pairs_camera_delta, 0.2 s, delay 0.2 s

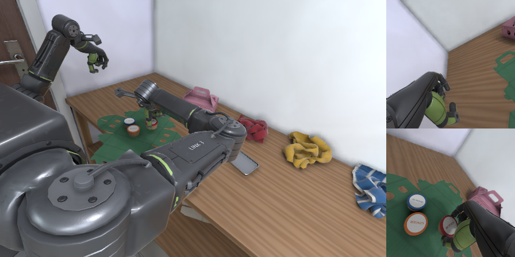R -172 -23 793, -13 79 60, 10 -59 80, 27, tips 15 17 124, 15 75 125, 6 45 63, -10 43 56, -22 42 51. L -423 -260 855, -12 77 63, -27 58 -77, 18, tips 17 -24 106, 17 -70 108, 6 -44 75, -10 -40 66, -21 -39 59. Base. Camera 540, 12 -78 -61

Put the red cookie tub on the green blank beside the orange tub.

R: position x=-19 y=+22 z=+25 rotation rx=+0.5 ry=-0.1 rz=-0.3 grip=-15 thumb thumb_x=+1 thumb_y=+6 thumb_z=-1 index index_x=+0 index_y=-6 index_z=-1 middle middle_x=+0 middle_y=+0 middle_z=+0 ring ring_x=+0 ring_y=+0 ring_z=+0 little little_x=+1 little_y=+0 little_z=+0 | L: position x=+0 y=+0 z=+0 grip=+1 thumb thumb_x=+0 thumb_y=+0 thumb_z=+0 index index_x=+0 index_y=+0 index_z=+0 middle middle_x=+0 middle_y=+0 middle_z=+0 ring ring_x=+1 ring_y=+0 ring_z=+0 little little_x=+1 little_y=+0 little_z=+0 | base forward=+0 left=+0 turn_left=+0.0
